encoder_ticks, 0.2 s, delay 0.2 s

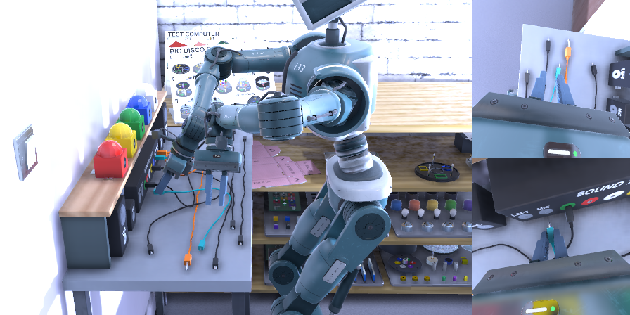R joints 93 -10 -113 76 -114 68 -83, 511 118 44, 51 0 -86, -1 -100 0, 12. L joints 115 62 -124 133 74 -100 150, 345 342 117, 8 50 -86, 99 -14 1, 21. Torso joints 401. Base. Camera 271 1647 780, 1 -92 -39, -100 -1 -1
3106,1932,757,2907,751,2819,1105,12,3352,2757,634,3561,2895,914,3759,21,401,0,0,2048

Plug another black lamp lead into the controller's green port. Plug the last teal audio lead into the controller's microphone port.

3103,1929,760,2884,759,2815,1084,0,3351,2757,634,3560,2894,914,3758,21,401,0,0,2048
